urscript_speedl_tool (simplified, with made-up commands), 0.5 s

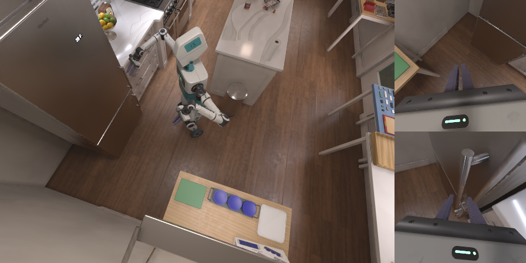R -603 1453 1235, -53 72 -44, -64 0 77, 43. L -91 1284 595, -52 83 -19, -49 -10 87, 10. Base. Camera 1704, 7 92 38, 100 -8 0

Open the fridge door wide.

right: speedl(in_tool([-0.004, -0.008, 0.101, 0.00, 0.00, 0.00]), a=5)
right: rq_move(170)
left: speedl(in_tool([0.000, 0.000, 0.000, 0.00, 0.00, 0.00]), a=5)
left: rq_move(235)
set_base([0.000, 0.000, 0.000])
